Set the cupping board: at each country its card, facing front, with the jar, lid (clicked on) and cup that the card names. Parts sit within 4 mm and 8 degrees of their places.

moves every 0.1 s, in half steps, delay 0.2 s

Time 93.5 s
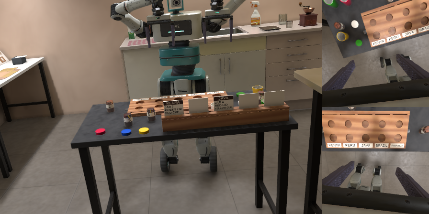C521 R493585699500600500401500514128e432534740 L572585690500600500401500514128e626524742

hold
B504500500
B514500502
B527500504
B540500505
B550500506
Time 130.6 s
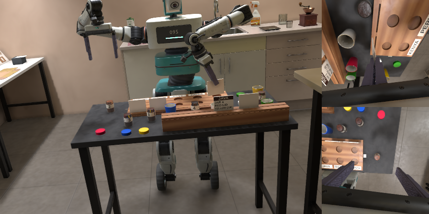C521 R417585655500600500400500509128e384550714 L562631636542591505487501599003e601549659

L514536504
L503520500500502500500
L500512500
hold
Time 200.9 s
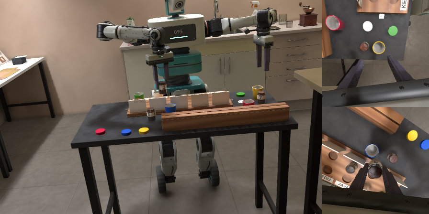C521 R496623631499600500406499465042e427551660 L624619655500600500483500599074e652562723

R601498547
R599508545
R597520545
R591538542e581508489
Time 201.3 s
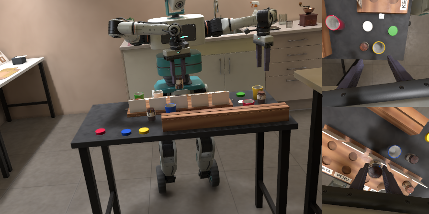C521 R517623642499600500406499465042e444549656 L624619655500600500483500599074e652563723

R581556537
R562576528
R540588518
R519576510
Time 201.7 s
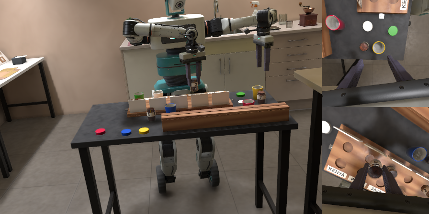C521 R535635650499600500406499465042e462554653 L624619655500600500483500599074e652563723

R507552505
R501524501
R499506499
hold
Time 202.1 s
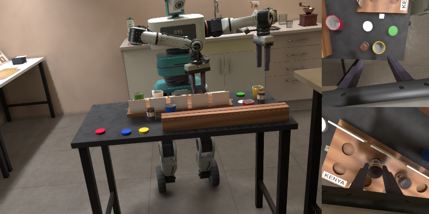C521 R537647651500600500406500465042e465561652 L624619655500600500483500599074e652563723

hold
R499504501
R499510501
R499514501
R500518500e503502500
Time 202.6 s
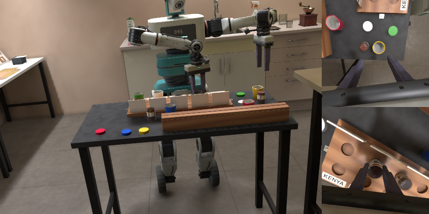C521 R537649651500600500406500465042e465561652 L624619655500600500483500599074e652563723

R500520500
R500516500
R501510501
hold
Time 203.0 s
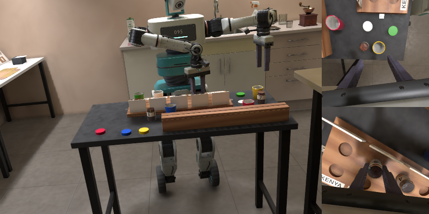C521 R537652651500600500406500465042e466562652 L624619655500600500483500599074e652563723

hold
R500502500500500500518
hold
hold
hold
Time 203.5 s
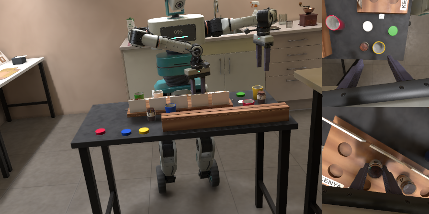C521 R537653651500600500406500465042e466563652 L624619655500600500483500599074e652563723

hold
hold
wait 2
R500482500500500500503
R499460499
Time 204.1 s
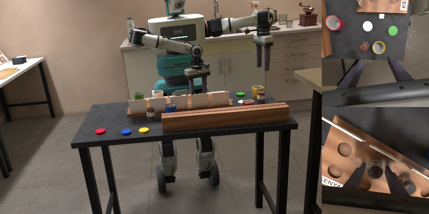C521 R537653652500600500406500465060e466563652 L624619655500600500483500599074e652563723

R489434494
R477420489
R450428475e444458507
R426450462
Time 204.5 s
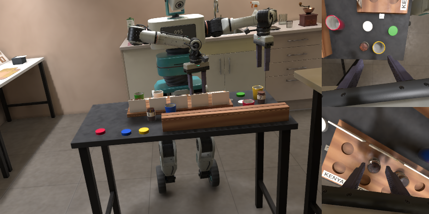C521 R534638649500600500407500465063e462556653 L624619655500600500483500599074e652563723

R413474454
R408490451
R405498451
R406502452500500500500e425500518
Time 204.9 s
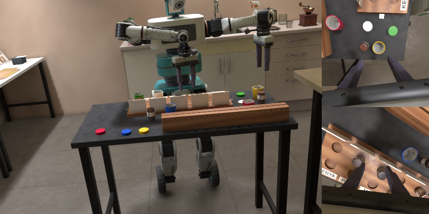C521 R517633641500600500406500465063e444553654 L624619655500600500483500599074e652563723

R406506452
R408506451
R408510451
R408514451
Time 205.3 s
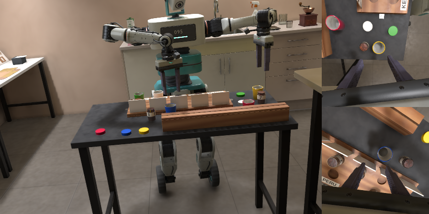C521 R494634628501600500407501464063e428555659 L624619655500600500483500599074e652563723

R409522452
R419530457e462518518
R444534470e480512510
R470532484
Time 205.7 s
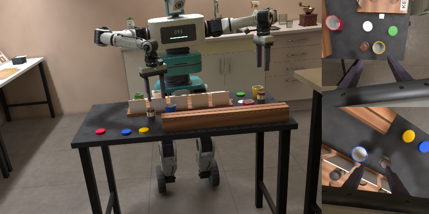C521 R476639619501600500406501465063e417559663 L624619655500600500483500599074e652563723

R489520494
hold
hold
hold
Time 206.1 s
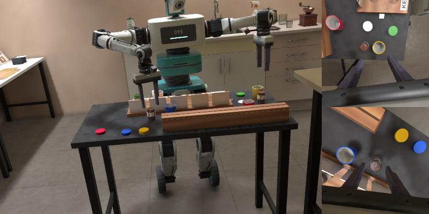C521 R473643617500600500406500465063e416561664 L624619655500600500483500599074e652563723

hold
R500510500
R499524501
R499542501
R499550501
R500544500
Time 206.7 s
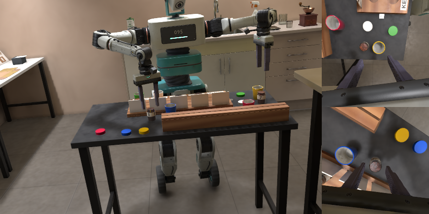C521 R473648618500600500406500465063e416563663 L624619655500600500483500599074e652563723

R500530500
R500514500
hold
hold
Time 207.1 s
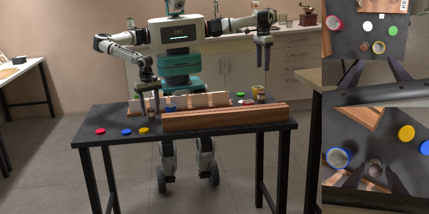C521 R473655618500600500406500465063e416567663 L624619655500600500483500599074e652563723

R501500501500500500469
hold
R500500500
hold
hold
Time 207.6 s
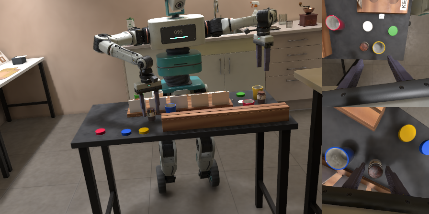C521 R473655618500600500406500465042e416567663 L624619655500600500483500599074e652563723

hold
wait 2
R500480500
R500456503e498472504
R505428514
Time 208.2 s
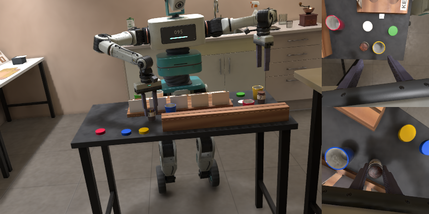C521 R473653618500600500406500465041e416566663 L624619655500600500483500599074e652563723

R508408530
R513402545
R517408558
R520426573
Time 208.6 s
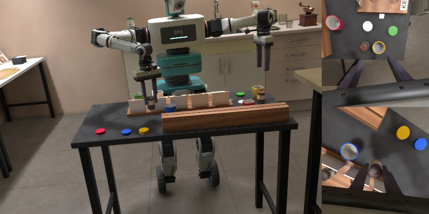C521 R475635624500600499406500465041e413557666 L624619655500600500483500599074e652563723

R523446586e488466519
R526486592e491478514
R525528588
R518570565
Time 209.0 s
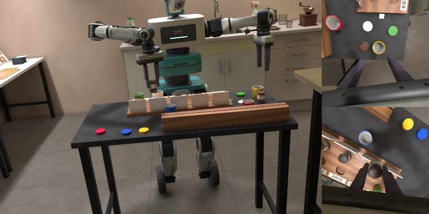C521 R480625644500600499406500465041e410551670 L624619655500600500483500599074e652562723

R512592538
R506590519
R503572506
R501544501e505514493
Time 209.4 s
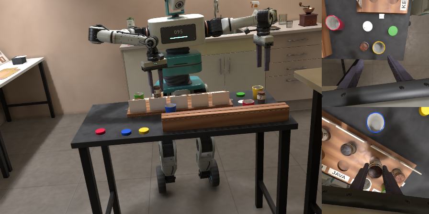C521 R482641651500600500406500465041e411558668 L624619655500600500483500599074e652563723

R500520500
hold
hold
hold
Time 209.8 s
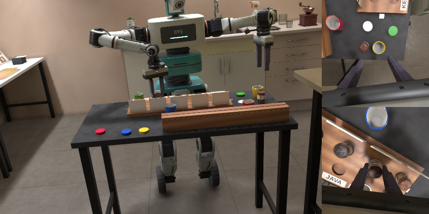C521 R482647651500600500406500465041e412560667 L624619655500600500483500599074e652563723

R499504501
R499510501
R500516503
R499518501
R500518500
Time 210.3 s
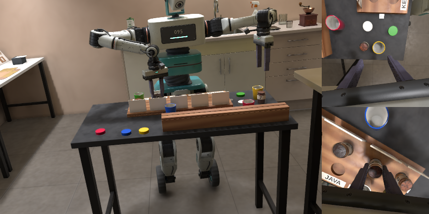C521 R482650652500600500406500465041e412561667 L624619655500600500483500599074e652563723

R500516500
R500510500
R500504500
hold
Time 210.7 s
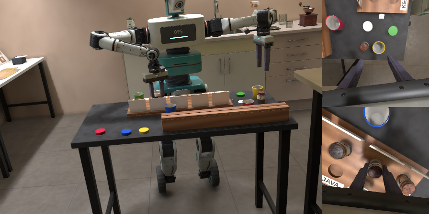C521 R482653652500600500406500465041e412563666 L624619655500600500483500599074e652563723

hold
R500502500500500500519
hold
hold
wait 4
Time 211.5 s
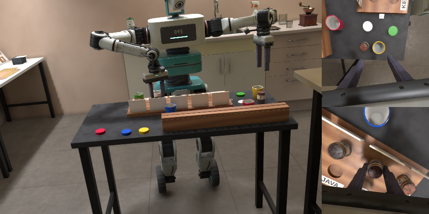C521 R482653652500600500406500465060e412563666 L624619655500600500483500599074e652563723

hold
R500482500
R500460497
R496434487
R492418473500498500506
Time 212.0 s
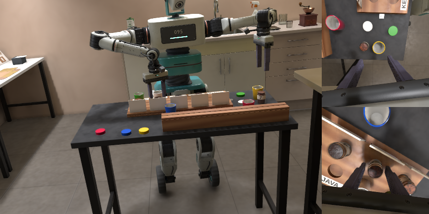C521 R482650652500600500406500465060e411561667 L624619655500600500483500599074e652563723

R485428444497494500500e495468512
R479452417496492498500e500480506
R476476401496492498500e507494496
R473492395496492498500
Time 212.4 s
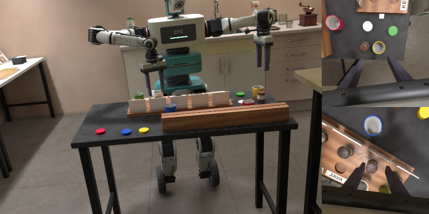C521 R479634640501600498408500461066e410555669 L624619655500600500483500599074e652563723

R472504396494490500500
R472512396494490500500
R473522395494490500500
R475532397493492498500e531522475
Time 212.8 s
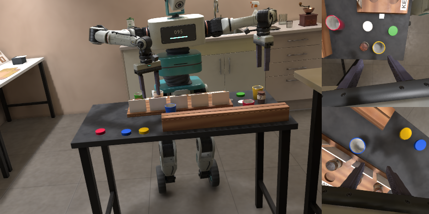C521 R474634620502600496410500456066e413558666 L624619655500600500483500599074e652563723

R476542401493492498500e534526475
R476552407493490498500e537532475
R478560412493492498500
R480564424496494498500
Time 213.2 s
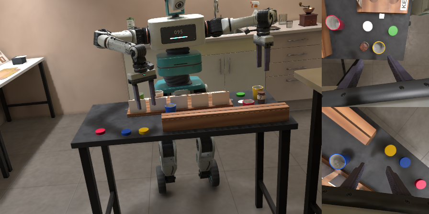C521 R469641598504600494414501450066e421564660 L624619655500600500483500599074e652563723

R487558447497496500500
R494544473
R498524489
hold
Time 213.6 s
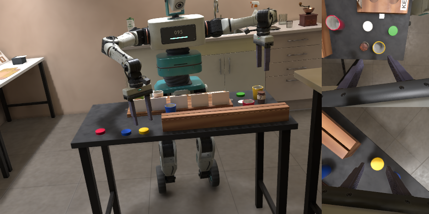C521 R465653584506600492416501446066e430572656 L624619654500600500483500599074e652563723

R501502499
hold
R500502500
R499512501
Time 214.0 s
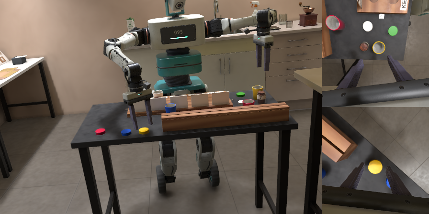C521 R465655584506599492416500446066e430573656 L624619655500600500483500599074e652563723

R499524501
R499530501
R501528501
R501516499
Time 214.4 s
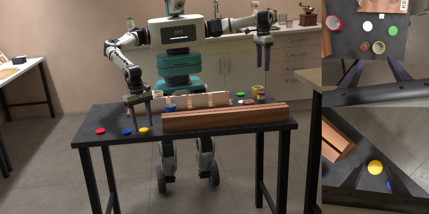C521 R465659584505599492416500446066e430575656 L624619655500600500483500599074e652563723

hold
hold
R499500501500500500470
hold
R500498500
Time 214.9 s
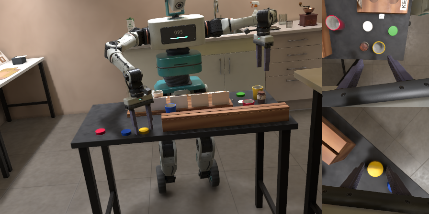C521 R465662584505599491416500446066e430576656 L624619655500600500483500599074e652563723

hold
hold
hold
hold
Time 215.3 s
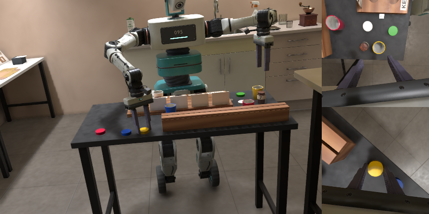C521 R465661584505599491416500446047e430576656 L624619655500600500483500599074e652563723

hold
R500482500
R501460507
R507438529e467454514 Le500498500
R515426553
R520428576
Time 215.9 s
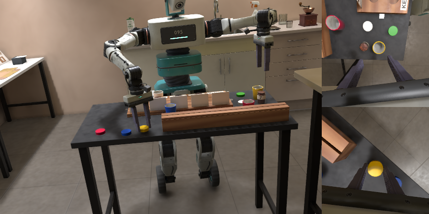C521 R466654586505599491416500446047e427571657 L624619655500600500483500599074e652563723

R523442589
R524454596
R527462602e457472533
R528472606e466470531
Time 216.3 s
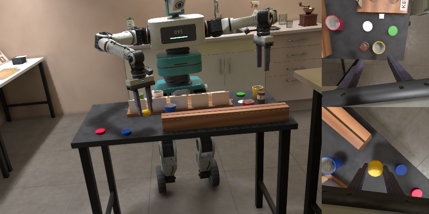C521 R470641602505599490416499446047e415562664 L624619655500600500483500599074e652563723

R528480606
R528488606
R529494608
R529502608
